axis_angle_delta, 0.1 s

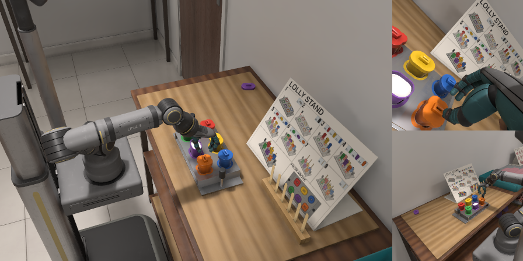R 381 -180 151, 2 -1 -100, 99 -13 2, 24, tips 13 21 104, 20 58 105, 6 57 105. Base. Camera 49 -1014 1046, 25 70 -67, 94 -34 0

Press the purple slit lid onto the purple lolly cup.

position: 0.0 0.0 0.3; rotation: -0.05 0.56 0.82 0.2; gripper: 2.4; thumb: 0.0 0.0 0.0; index: 0.0 0.0 0.0; middle: 0.0 0.0 -0.1
base: 0.0 0.0 0.0
